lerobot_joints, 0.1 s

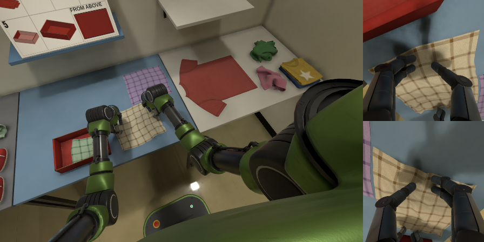R joints -11 19 77 11 -57 163, 644 -98 28, 1 1 -100, -91 -41 -1, 29, tips 0 -24 146, 12 23 147, -12 22 146. L joints -12 17 80 10 -59 164, 628 94 30, 0 0 -100, 91 -42 0, 30, tips 0 24 145, 12 -23 146, -12 -23 146. Torso joints 653. Base. Camera 96 -27 842, 46 -21 -86, -41 -91 0
{"right_j1.pos": -10.6, "right_j2.pos": 19.3, "right_j3.pos": 76.9, "right_j4.pos": 10.9, "right_j5.pos": -56.9, "right_j6.pos": 163.5, "right_grip.pos": 23, "right_thumb_x.pos": 0.0, "right_thumb_y.pos": -23.7, "right_thumb_z.pos": 145.6, "right_index_x.pos": 11.5, "right_index_y.pos": 23.0, "right_index_z.pos": 146.9, "right_middle_x.pos": -11.5, "right_middle_y.pos": 22.2, "right_middle_z.pos": 146.1, "left_j1.pos": -11.5, "left_j2.pos": 17.3, "left_j3.pos": 80.2, "left_j4.pos": 9.8, "left_j5.pos": -58.6, "left_j6.pos": 164.5, "left_grip.pos": 24, "left_thumb_x.pos": 0.0, "left_thumb_y.pos": 24.2, "left_thumb_z.pos": 145.2, "left_index_x.pos": 11.5, "left_index_y.pos": -22.8, "left_index_z.pos": 146.4, "left_middle_x.pos": -11.5, "left_middle_y.pos": -23.2, "left_middle_z.pos": 146.4, "t1.pos": 652.9, "forward.pos": 0.0, "left.pos": 0.0, "turn_left.pos": 0.0}

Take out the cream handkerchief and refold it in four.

{"right_j1.pos": -10.8, "right_j2.pos": 19.3, "right_j3.pos": 76.6, "right_j4.pos": 10.8, "right_j5.pos": -56.6, "right_j6.pos": 163.6, "right_grip.pos": 23, "right_thumb_x.pos": 0.0, "right_thumb_y.pos": -24.4, "right_thumb_z.pos": 145.5, "right_index_x.pos": 11.5, "right_index_y.pos": 22.4, "right_index_z.pos": 147.0, "right_middle_x.pos": -11.5, "right_middle_y.pos": 22.4, "right_middle_z.pos": 146.0, "left_j1.pos": -11.4, "left_j2.pos": 17.1, "left_j3.pos": 80.1, "left_j4.pos": 9.9, "left_j5.pos": -58.4, "left_j6.pos": 164.3, "left_grip.pos": 24, "left_thumb_x.pos": 0.0, "left_thumb_y.pos": 23.6, "left_thumb_z.pos": 145.2, "left_index_x.pos": 11.5, "left_index_y.pos": -22.4, "left_index_z.pos": 146.3, "left_middle_x.pos": -11.5, "left_middle_y.pos": -22.8, "left_middle_z.pos": 146.4, "t1.pos": 652.8, "forward.pos": 0.1, "left.pos": 0.0, "turn_left.pos": 0.0}
